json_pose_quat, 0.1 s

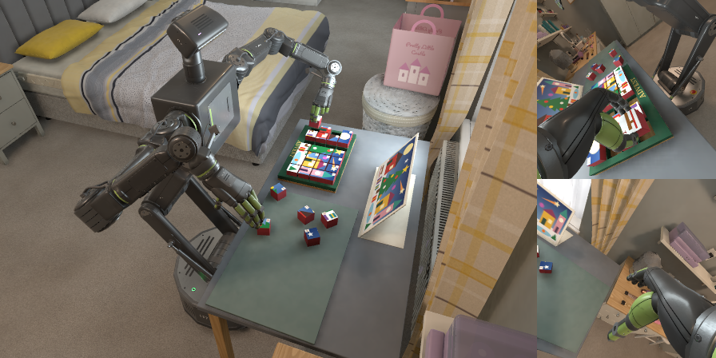R 351 -409 1177, 0 -1 -100, 100 0 0, 96, tips 15 -12 123, 21 106 124, 4 106 125, -13 107 122, -28 104 102. L 298 484 869, -9 -9 -99, 1 100 -9, 41, tips 16 -18 124, 23 -74 125, 6 -74 125, -10 -42 56, -22 -42 51. Base. Camera 692 -1000 1909, -29 67 -68, 93 36 -4
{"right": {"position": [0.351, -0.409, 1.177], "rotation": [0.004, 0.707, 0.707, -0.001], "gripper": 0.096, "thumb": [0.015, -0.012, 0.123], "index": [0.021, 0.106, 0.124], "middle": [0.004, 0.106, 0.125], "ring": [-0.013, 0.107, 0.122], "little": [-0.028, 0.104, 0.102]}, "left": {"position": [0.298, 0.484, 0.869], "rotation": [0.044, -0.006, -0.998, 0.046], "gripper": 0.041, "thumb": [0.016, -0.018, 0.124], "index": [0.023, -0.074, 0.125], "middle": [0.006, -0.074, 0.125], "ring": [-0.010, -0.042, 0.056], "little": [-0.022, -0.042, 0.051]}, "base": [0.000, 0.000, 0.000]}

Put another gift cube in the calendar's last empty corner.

{"left": {"position": [0.299, 0.483, 0.869], "rotation": [0.042, -0.006, -0.998, 0.043], "gripper": 0.026, "thumb": [0.016, -0.033, 0.121], "index": [0.023, -0.066, 0.124], "middle": [0.006, -0.067, 0.124], "ring": [-0.011, -0.042, 0.056]}}
